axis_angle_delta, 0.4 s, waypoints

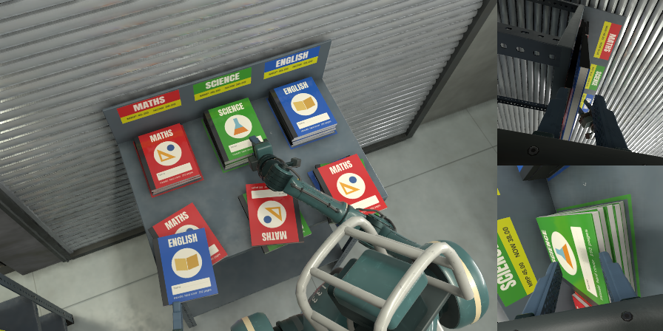R 646 -23 966, 82 -3 -58, -58 1 -82, 46. L 287 350 902, 96 -27 0, 0 0 100, 30. Base. Camera -15 287 2302, 41 -18 -90, -37 -93 2

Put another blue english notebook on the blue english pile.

right position: 0.3 0.0 -0.1; gripper: 4.6
left position: 3.0 -0.9 -0.3; gripper: 0.0
base: 0.0 0.0 0.0
